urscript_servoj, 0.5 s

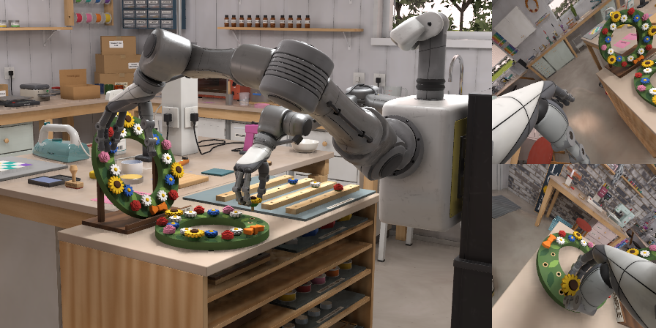R joints 78 53 -76 124 81 -48 10, 540 -7 939, 0 0 -100, 19 98 0, 38, tips 14 23 134, 26 77 135, 7 78 135, -11 47 60. L joints 35 117 -22 120 100 -57 33, 523 498 1152, 0 0 -100, -100 0 0, 104, tips 9 10 133, 25 -112 135, 6 -113 135, -11 -113 131. Torso joints 664. Base. Camera -546 1704 1421, 53 -82 -19, -84 -54 1
servoj([1.3674, 0.9207, -1.3178, 2.1590, 1.4106, -0.8344, 0.1801]) # right
rq_move(161) # right
set_thumb([0.014, 0.023, 0.134]) # right
set_index([0.026, 0.077, 0.135]) # right
set_middle([0.007, 0.078, 0.135]) # right
set_ring([-0.011, 0.047, 0.060]) # right
servoj([0.6043, 2.0429, -0.3871, 2.0948, 1.7418, -0.9900, 0.5729]) # left
rq_move(0) # left
set_thumb([0.009, 0.010, 0.133]) # left
set_index([0.025, -0.112, 0.135]) # left
set_middle([0.006, -0.113, 0.135]) # left
set_ring([-0.011, -0.113, 0.131]) # left
set_torso([0.664])
set_base([0.000, 0.000, 0.0000])

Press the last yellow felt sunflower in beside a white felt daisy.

servoj([1.3151, 0.8979, -1.3455, 2.1447, 1.3376, -0.8119, 0.1832]) # right
rq_move(197) # right
set_thumb([0.016, 0.057, 0.123]) # right
set_index([0.024, 0.059, 0.131]) # right
set_middle([0.006, 0.061, 0.130]) # right
set_base([0.000, 0.000, 0.0001])
